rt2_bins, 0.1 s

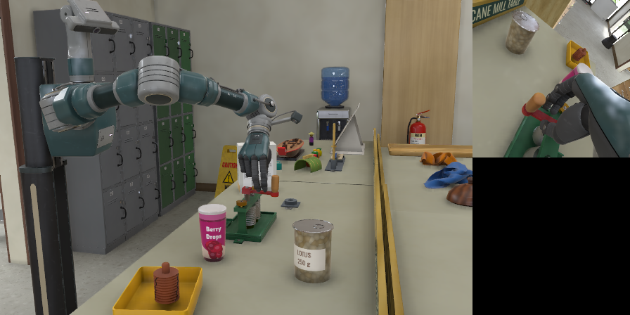R 607 -216 128, 5 -5 -100, -18 -98 4, 15, tips 15 30 124, 24 61 125, 6 60 125, -11 43 56, -22 42 51. Camera 632 -1359 414, -8 98 -18, 100 8 -2

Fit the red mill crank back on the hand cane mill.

0 128 128 141 128 128 128 164 128 124 128 128 133 128 128 133 128 128 127 130 128 127 130
